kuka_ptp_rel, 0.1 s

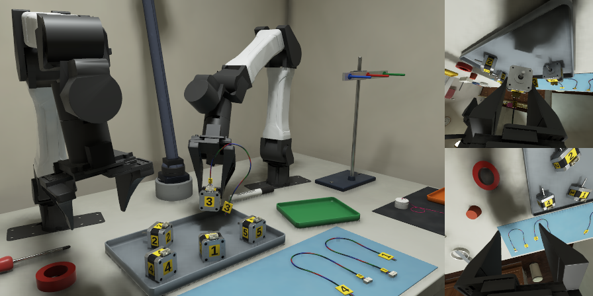R joints 5 17 79 78 84 -4, 383 -256 143, 8 11 -99, -16 98 10, 75. L joints 63 -5 123 25 107 26, 247 -5 87, 52 -38 -76, 54 84 -6, 42. Camera 939 -328 366, -87 44 -23, 45 89 -1

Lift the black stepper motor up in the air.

R: PTP_REL {A1 1.28, A2 -1.87, A3 1.41, A4 -1.16, A5 -2.11, A6 -1.56}
L: PTP_REL {A1 -2.71, A2 -2.51, A3 1.52, A4 -1.11, A5 -4.82, A6 -3.55}
L: GRIP(31.6)
